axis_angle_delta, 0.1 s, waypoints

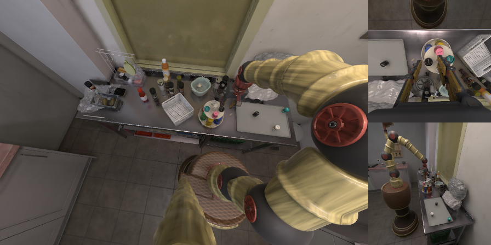R 445 60 271, 0 1 -100, -18 98 1, 47. Base. Camera 26 208 928, 35 10 -93, 27 -96 0

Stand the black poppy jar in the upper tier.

position: 4.0 -8.1 -3.4; rotation: -0.05 0.05 -1.00 10.6
base: 0.0 0.0 0.0
